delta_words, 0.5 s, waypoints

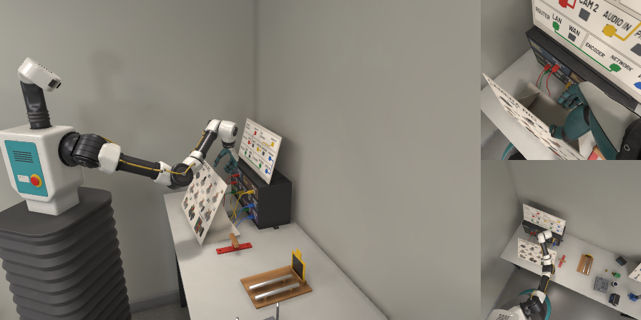R -104 540 1432, -58 82 4, 70 47 53, 50, tips 15 14 124, 21 79 125, 4 79 125, -13 80 122, -28 82 109. Base. Camera 824, -1 33 94, 100 2 0

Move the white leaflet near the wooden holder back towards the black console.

R right 62 up 104 near 31 tipaway 5 cw 1 tipright 20 close 1t500500500i500500500m500500500r500500500
